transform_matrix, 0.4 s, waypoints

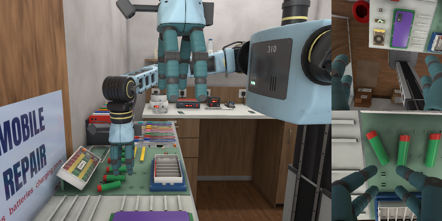R 504 -18 61, -3 -3 -100, -6 -100 3, 27, tips 19 -21 131, 19 21 131, -19 21 131, -19 -22 131. L 402 251 314, 0 0 -100, 0 -100 0, 112, tips 19 66 131, 19 -66 131, -19 -66 131, -19 66 131. Base. Camera 467 617 351, -12 -97 -20, -99 12 1
right matrix: 0.997 -0.065 -0.030 0.504 -0.066 -0.997 -0.029 -0.018 -0.028 0.031 -0.999 0.061; gripper: 0.027; thumb: 0.019 -0.021 0.131; index: 0.019 0.021 0.131; middle: -0.019 0.021 0.131; ring: -0.019 -0.022 0.131
left matrix: 1.000 0.000 -0.001 0.402 0.000 -1.000 0.000 0.251 -0.001 0.000 -1.000 0.314; gripper: 0.112; thumb: 0.019 0.066 0.131; index: 0.019 -0.066 0.131; middle: -0.019 -0.066 0.131; ring: -0.019 0.066 0.131
base: 0.000 0.000 0.000

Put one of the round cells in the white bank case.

right matrix: 0.948 0.319 0.001 0.544 0.319 -0.948 -0.001 -0.009 0.000 0.001 -1.000 0.056
